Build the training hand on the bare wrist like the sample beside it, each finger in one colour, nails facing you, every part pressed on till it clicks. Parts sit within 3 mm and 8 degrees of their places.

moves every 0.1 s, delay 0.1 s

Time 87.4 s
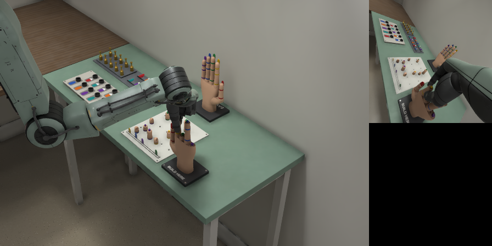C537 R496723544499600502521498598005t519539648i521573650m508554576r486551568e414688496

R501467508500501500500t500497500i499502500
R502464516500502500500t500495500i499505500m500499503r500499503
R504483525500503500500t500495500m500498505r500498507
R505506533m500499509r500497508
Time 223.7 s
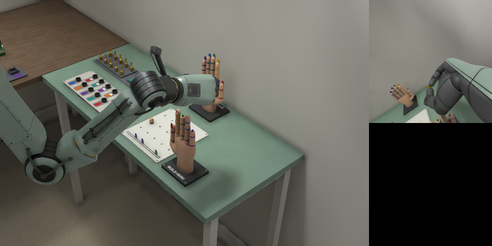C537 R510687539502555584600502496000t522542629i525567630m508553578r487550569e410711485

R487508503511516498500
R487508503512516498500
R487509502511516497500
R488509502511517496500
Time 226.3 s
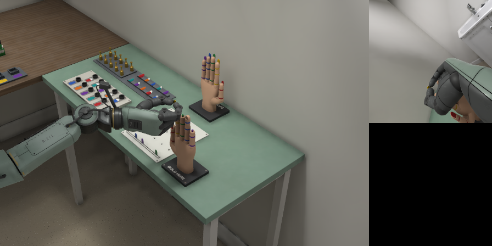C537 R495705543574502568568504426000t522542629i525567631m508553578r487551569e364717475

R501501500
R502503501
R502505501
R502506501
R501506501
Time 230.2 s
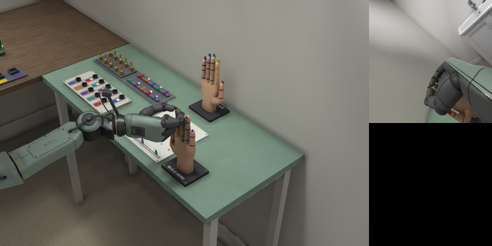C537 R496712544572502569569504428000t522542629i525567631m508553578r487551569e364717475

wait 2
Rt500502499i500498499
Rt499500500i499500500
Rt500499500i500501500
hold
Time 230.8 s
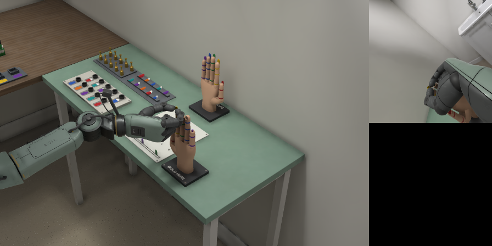C537 R496712544572502569569504428000t522542629i525567631m508553578r487551569e364717475

Rt500498500i500502500m500500501
Rt500495500i499506500m500499506r500498505
Rt500497500i499506500m500499508r500498507
Rt500499500m500500507r500498508
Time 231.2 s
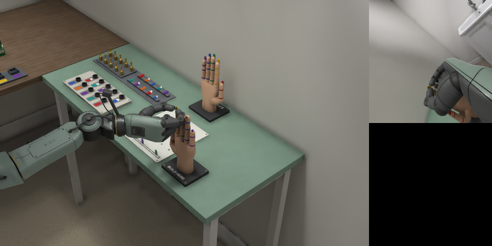C537 R496712544572502569569504428004t522538629i524571631m508552582r487549572e364717475

Rm500500505
Rr500500503
Rm500500502
Rm500500502r500500501
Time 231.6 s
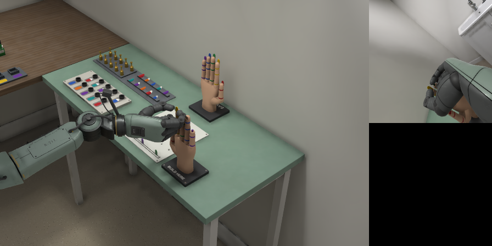C537 R496712544572502569569504428005t522538629i524574631m508552589r487548579e364717475

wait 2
R499500498
R498499497
R496498496
R496496496
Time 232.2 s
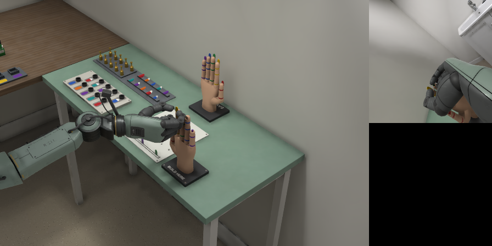C537 R496712543572502569569504428005t522538629i524574631m508552590r487548579e364717475

R497488498
R499479500
R501475501
R502476501500499500500
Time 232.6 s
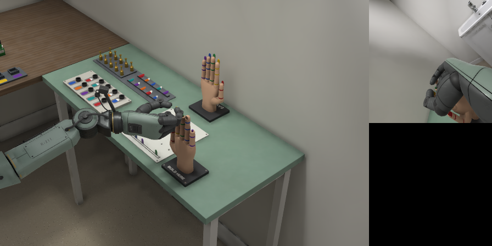C537 R494705542572503569569504428005t522538629i524574631m508552590r487548579e363717475

R502483500497497503500
R502490499495494505500
R501493499494492505500
R501494499494492505500
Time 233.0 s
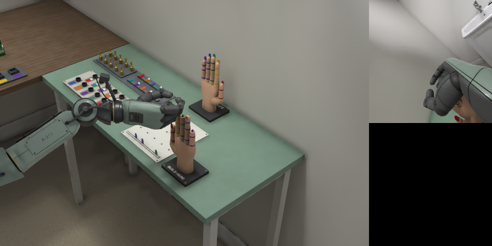C537 R495699542567509573573505432005t522538629i524574631m508552590r487548579e364717476

R502494500493492505500
R502495500493492505500
R502495500492491505500
R503494500490489506500
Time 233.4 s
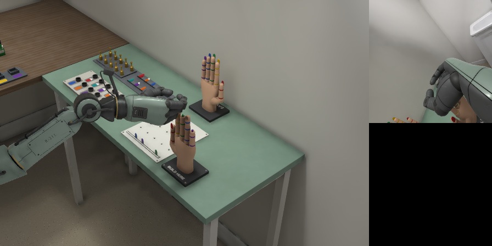C537 R495697543557522579581504441005t522538629i524574631m508552590r487548579e366717479

R503492501489488506500
R503492502487486506500
R503492502486485507500
R503492501485485506500
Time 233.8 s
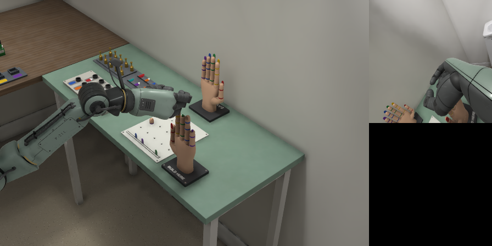C537 R496695543541538583589503455005t522538629i524574631m508552590r487548579e373718482

R502492501484485505500
R502494501484484504500
R501495502484484504500
R501496502484485503500
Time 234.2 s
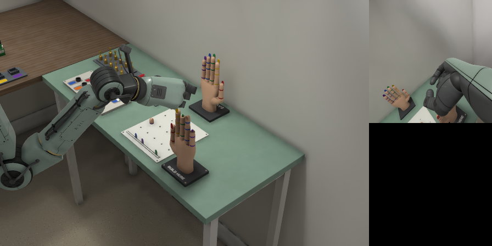C537 R496693543516562577598502479005t522538629i524574631m508552590r487548579e395715488

R501497502484485502500
R500498502484485501500
R499498502484485500500
R498499502485485499500
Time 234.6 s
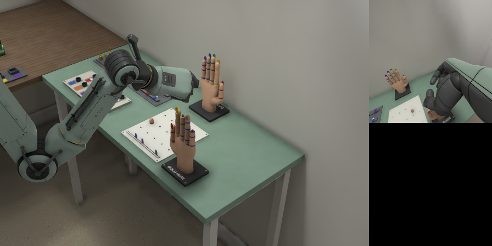C537 R495692544498579561600502501005t522538629i524574631m508552590r487548579e410711491

R498500503485485498500
R498500503484486497500
R497501502484486497500
R496501503485485496500
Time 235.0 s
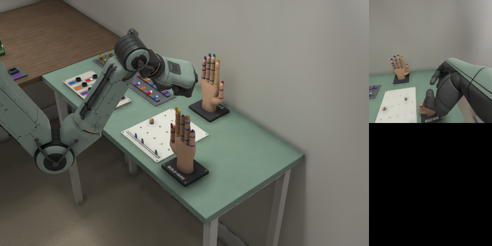C537 R494693544490591540597501523005t522538629i524574631m508552590r487548579e418707495

R496502503486485495500
R495502502486485494500
R495502502486485493500
R494502502487485492500
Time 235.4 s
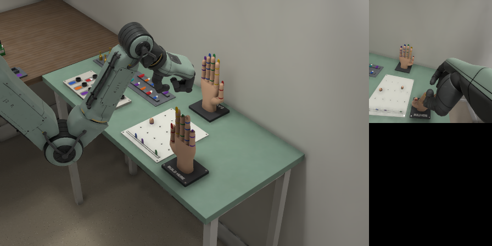C537 R492694544492598516590500545005t522538629i524574631m508552590r487548579e421705499

R494503502487486491500
R496502502491491494500
hold
hold
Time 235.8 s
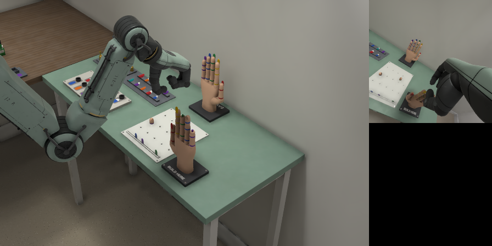C537 R490695544500600500581500559005t522538629i524574631m508552590r487548579e419705502

hold
hold
hold
Ri500501501
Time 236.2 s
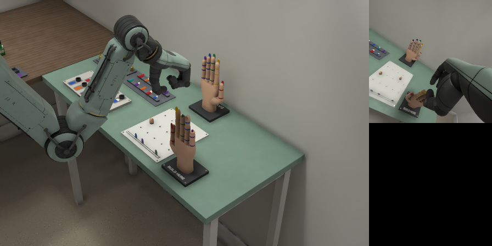C537 R490695544500600500581500559005t522538629i524574631m508552590r487548579e420705502

Rt501494508i498509510
Rt500478518i496526518
Rt501464519i496537516
Rt499461511i499537506
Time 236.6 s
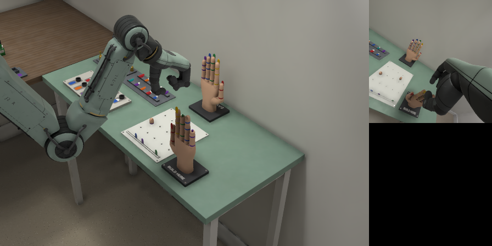C537 R490695544500600500581500559030t522524643i520594647m508552590r487548579e420705502

Rt498471501i500521500
Rt497485498i500510498
Rt498494498
hold
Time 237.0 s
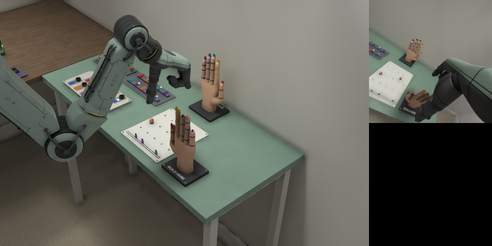C537 R490695544500600500581500559080t520488648i520624649m508552590r487548579e420705502

hold
R500507500t500504501i500498501
R500514500t500508501i500494501
R501516500t500511501i500491501
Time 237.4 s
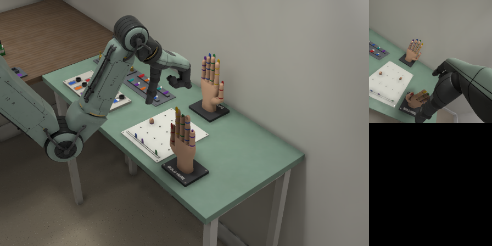C537 R490696544500600500581500559081t520488647i519624649m508552590r487548579e419706501

R501516500t500510501i500490501
R500517500i500491500
R500516500t500504499i500490500
R500516500t500503498i500490500
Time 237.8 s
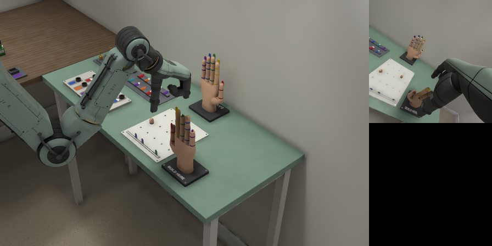C537 R490704544500600500581500559061t520501651i519611650m508552590r487548579e414708499

R501516501t500506499i500490500
R501516501t500509500i500489500
R501515500t500510500i500489500
R500511500t500511500i500490500
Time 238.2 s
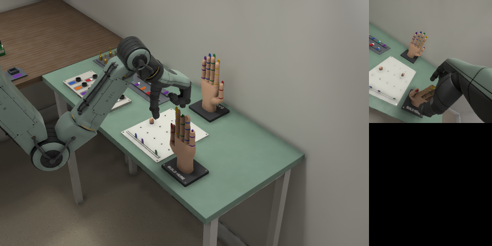C537 R491711544500600500581500559046t520509649i520596650m508552590r487548579e409711497

R500507500t500510500i500495500
R500505500t500510500i500496500
R499506500t500501500i500495500m500500499
R499508499t500504499i501491499m500500497r500500497
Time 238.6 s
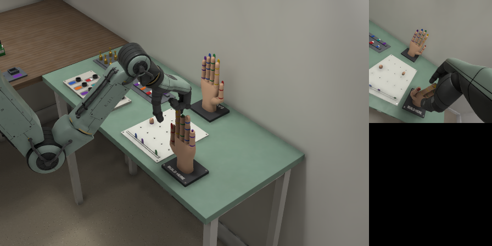C537 R491715544500600500581500559029t520522649i520588650m508552589r487548579e407711496

R499511499t500506499i501491498m500500496r500500496
R499513499t500503500i500503500m500501503r500500501
R498515499i499505500m500500505
R497515498i499506501m499501509
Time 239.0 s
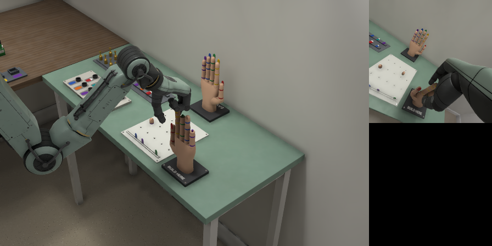C537 R491716544502600501581498559024t520525648i520585650m508552583r487548578e406712496

R497516499i499502500m499501510
Rm499501510
R499515500i500499500m500500510
R500508500m500500510
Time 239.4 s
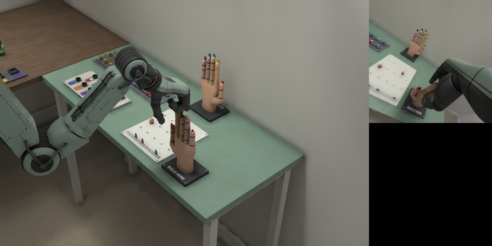C537 R491716544503600501581497559027t519524649i519589650m508552584r487548580e405712496

R500501501m500501511
R501495501m500502509
R501488500m500503507
R500480500m500502504
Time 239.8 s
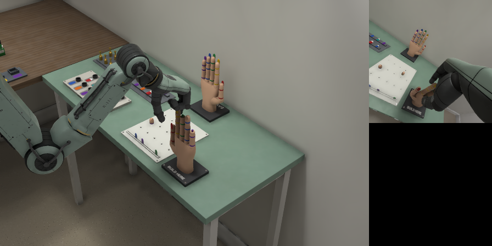C537 R491714544501600500581500559027t519524649i520588650m508552594r487548580e408711497

R500476500m500501497
R500479500
R500483500m500500496
R500491500m500499497
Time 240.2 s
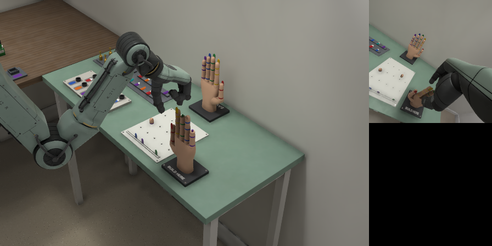C537 R491705544500600500581500559027t519524649i520588650m508554593r487548580e414708499

R500497500
Rm500499498
hold
hold
R501502510500504500500t500504500i500497500
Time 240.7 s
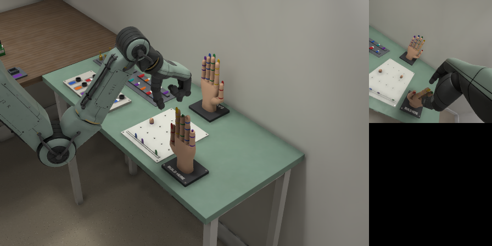C537 R491703544500600500581500559027t519524649i520588650m508553590r487548580e415708500

R503504520500510500500t500505500i500495500
R504510527500514500500t500505500i500495500
R504518529500517500500t500504500i501495500
R503524526500517499500t500504500i501496500
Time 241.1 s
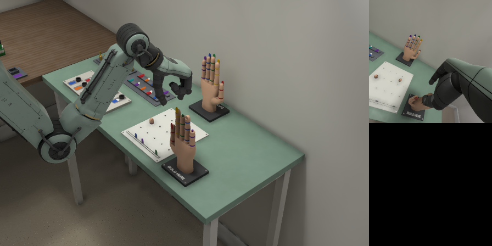C537 R492706553499600500589500545019t520529649i520583650m508552589r487548580e412708505

R503528522500516499500t500501500i500498500
R502531519500515499500t500505499i500495499m500500498r500500498
R502533518500515499500t500502500i500499500m500500501r500500501
R503533518500516499500t500503499i500497499m499500500r500500499
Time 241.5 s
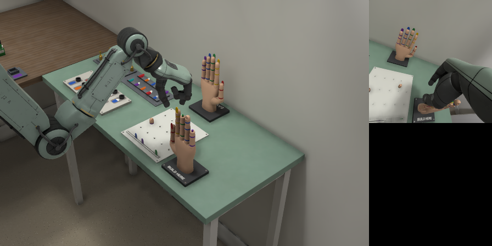C537 R493719562500600500598500522013t520533648i521578650m508552588r487548579e407709509

R503532518500516499500t500499500i500501500m500500501r500500501
R502532517501515500500
R502532517501515500500
R502532517500515499500
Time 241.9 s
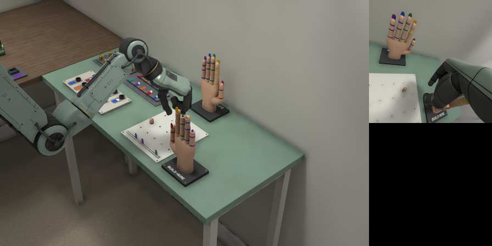C537 R494733570499600500600501498013t520533648i521579650m508552589r487548580e406708513

R503532517500515499500
R502532518500516500500
R502531517500515500500
R502526514500512499500
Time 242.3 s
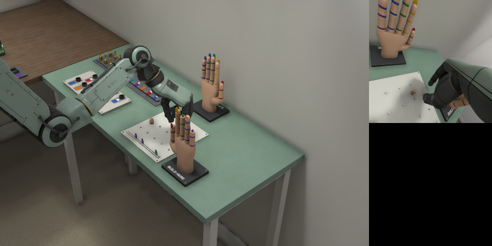C537 R495748578500600500597500474013t520533648i521579650m508552589r487548580e408704520

R501519511501509499500
R501509505501505500500
R500502501500502500500
R500500500
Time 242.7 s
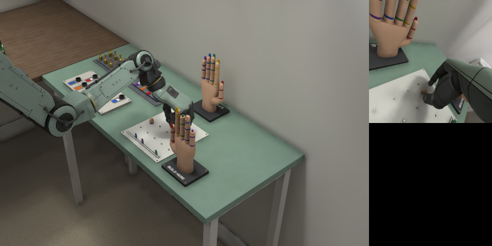C537 R496755582500600500593500463013t520533648i521579650m508552589r487548580e410702524

hold
hold
R500506500
R500513500
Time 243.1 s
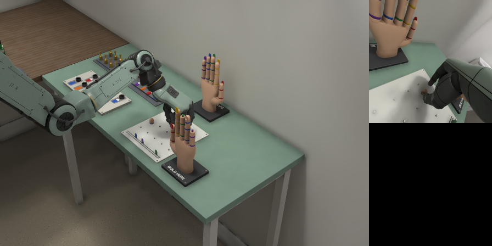C537 R496756582500600500593500463013t520533648i521579650m508552589r487548580e410702524

R500515500
R500513500
R500508500
hold
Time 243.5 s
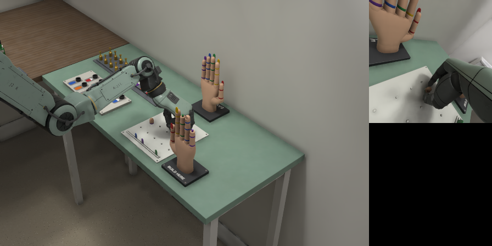C537 R496761582500600500593500463013t520533648i521579650m508552589r487548580e410702524

hold
Rt500502500i500499500
Rt500506499i500495499m500500497r500500497
Rt500508499i500493499m500499496r500500496
Ri501493499m500500496
Rt500505499m500500496r500500496
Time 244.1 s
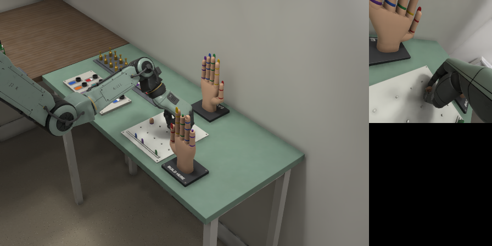C537 R496761582500600500593500463006t520538648i521575649m508552587r487548577e410702524

Rt499495501i499504501m500501504r500500504
Rt500499500i500501500m500500504r500500503
Rt500504499i500496499m499500500r500501500
R500499500t501507499i501493499m500500496r500500496
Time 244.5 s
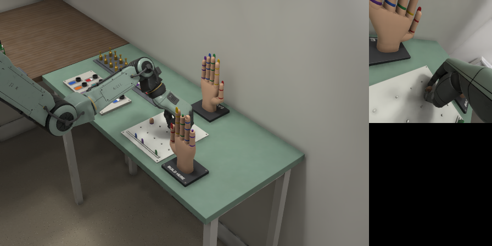C537 R496761582500600500593500463006t519538648i521574649m508552588r487548578e410702524

R500496500t500498501i499503501m500500502r500500502
R500491499t500498501i500502501
R500483494500497500500t500503499i500498499m500500501r500500501
R500475488500494500500t500508498i501492498m500500496r500500496
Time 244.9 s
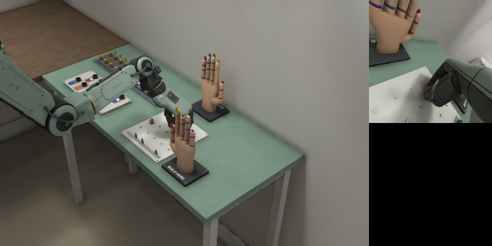C537 R496759582500600500593500463005t520539648i521574650m508552588r487548579e410702524

R501466482500491499500r500500496
R502459478500489499500t500498502i500502502m500500503r500500503
R502456477499488499500t500498502i500502502
R502456476499488499500t500499502i500500502
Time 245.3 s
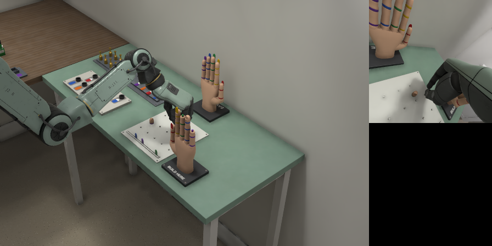C537 R497742573502600500597498478000t520543648i522570650m508552587r487548578e407707515

R502458477499488499500t500504500i500496500
R501473486500492500500t500505500i500494500
R500492495t500505500i501494500
Rt500504500i501495500
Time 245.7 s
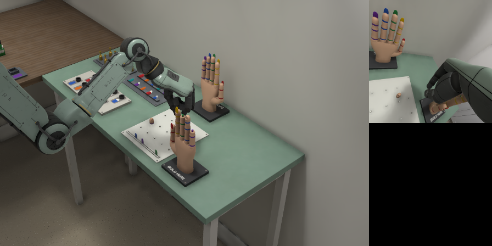C537 R497728566503600500600497491000t520546649i522567651m508552589r487548580e407708512

R500500501500500500500t500501500
R499505504500502500500t500498499i500500499
R499515508500506500500t500492500i499507500
R499526516500511501500t500488500i498514500
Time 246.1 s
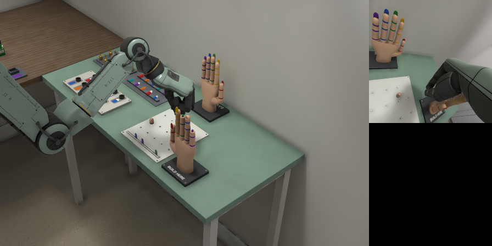C537 R497730567503600500599497489000t520546649i523563650m508552589r487548580e407708513

R499536522500514501500t500489500i498518500
R498540525500516501500i499511498
R498540523500516501500
R499532520500513501500
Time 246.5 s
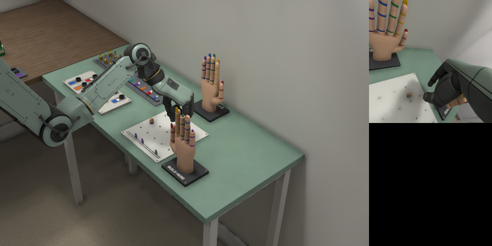C537 R496746576501600500595499468012t520534649i521578650m508552589r487548580e409704521

R498524515500510501500t500499500
R499513508501506500500
hold
R500500500
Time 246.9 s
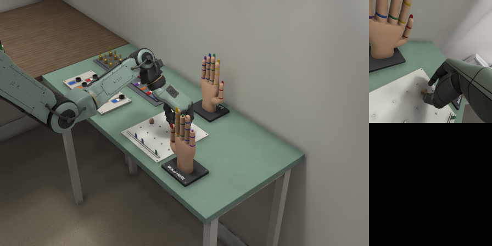C537 R496755582500600500590500456013t520533649i521579650m508552589r487548580e411701526

hold
hold
R501506500
R500512500
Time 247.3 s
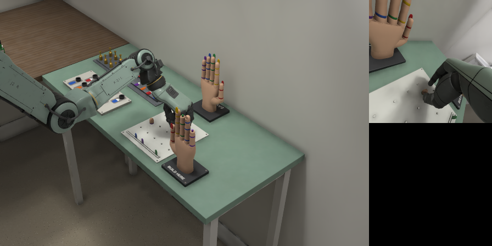C537 R496755582500600500590500456013t520533649i521579650m508552589r487548580e411701525

R500514499
R500513499499499500500
R500508500
R500503500500500500500
